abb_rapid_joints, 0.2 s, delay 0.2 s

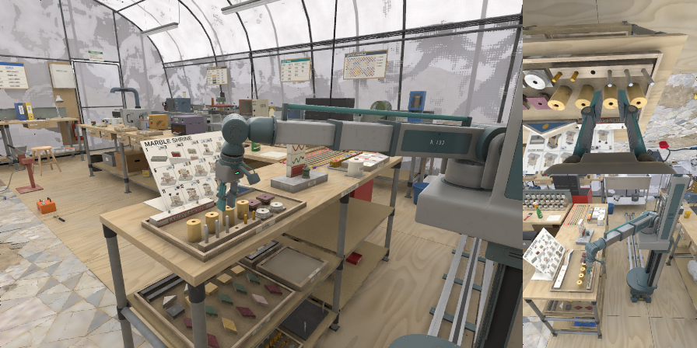R joints -50 94 143 145 -9 -87 49, 575 571 986, 20 0 -98, -1 100 0, 25. Torso joints 661. Base. Camera -16 1086 1294, 64 -72 -27, -75 -66 0
MoveAbsJ [-49.9,94.5,143.0,145.0,-8.7,-87.0,49.0], vmax, fine, tool0;
g_MoveTo 24.9;
Set_torso [660.6];
Set_base [0.0,0.0,0.0];

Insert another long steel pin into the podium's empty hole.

MoveAbsJ [-49.9,93.3,142.5,144.5,-8.6,-85.8,49.1], vmax, fine, tool0;
